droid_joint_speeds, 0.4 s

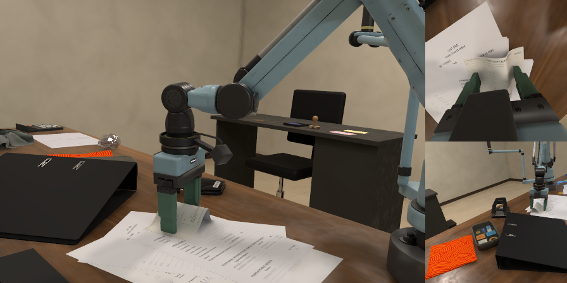R joints 16 36 137 -5 90 7, 396 -133 18, -3 -8 -100, -39 -92 8, 70. Camera 319 499 265, 4 -98 -17, -100 -5 4

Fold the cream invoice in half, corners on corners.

[-0.06, 0.01, 0.00, 0.00, 0.01, 0.06, 0.46]
